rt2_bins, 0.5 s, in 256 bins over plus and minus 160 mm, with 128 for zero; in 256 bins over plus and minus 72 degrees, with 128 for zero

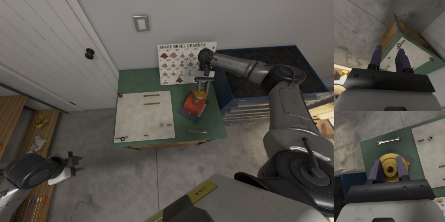R 427 -379 1073, -64 37 -67, 50 87 0, 34. L 360 330 1098, 0 0 -100, 100 -4 0, 36. Base. Head -28 68. Camera 210 -27 1628, 33 -18 -93, -47 -88 0

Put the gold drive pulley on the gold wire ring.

0 128 128 123 128 128 128 191 128 128 128 128 128 128 158 128 128 128 128 128
